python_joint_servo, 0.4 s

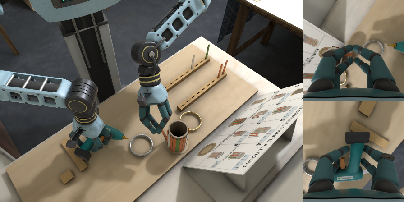R joints 73 33 -86 90 -111 90 15, 502 -149 76, 4 -13 -99, -73 -68 6, 30, tips 18 -17 131, 19 29 131, -19 26 131, -19 -38 131. L joints 92 28 -110 101 50 -57 137, 572 47 129, 58 -14 -80, -58 -76 -29, 0, tips 18 5 131, 19 -8 130, -19 -6 131, -19 9 131. Torso joints 756. Base. Camera 893 -107 777, -52 23 -82, 43 90 -3
right.servo_j([1.269, 0.570, -1.506, 1.574, -1.932, 1.564, 0.262])
right.gripper.move(0.030)
right.move_thumb(0.018, -0.017, 0.131)
right.move_index(0.019, 0.029, 0.131)
right.move_middle(-0.019, 0.026, 0.131)
right.move_ring(-0.019, -0.038, 0.131)
left.servo_j([1.607, 0.496, -1.911, 1.756, 0.878, -0.991, 2.398])
left.gripper.move(0.000)
left.move_thumb(0.018, 0.005, 0.131)
left.move_index(0.019, -0.008, 0.130)
left.move_middle(-0.019, -0.006, 0.131)
left.move_ring(-0.019, 0.009, 0.131)
torso.move(0.756)
base.move(0.000, 0.000, 0.000)

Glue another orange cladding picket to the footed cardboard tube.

right.servo_j([1.269, 0.571, -1.504, 1.575, -1.930, 1.564, 0.262])
right.gripper.move(0.014)
right.move_thumb(0.019, -0.011, 0.130)
right.move_index(0.021, 0.022, 0.130)
right.move_middle(-0.016, 0.018, 0.130)
right.move_ring(-0.019, -0.032, 0.130)
left.servo_j([1.592, 0.483, -1.912, 1.722, 0.871, -0.973, 2.388])
left.move_thumb(0.018, 0.003, 0.130)
left.move_index(0.019, -0.005, 0.130)
left.move_middle(-0.019, -0.001, 0.129)
left.move_ring(-0.019, 0.005, 0.129)
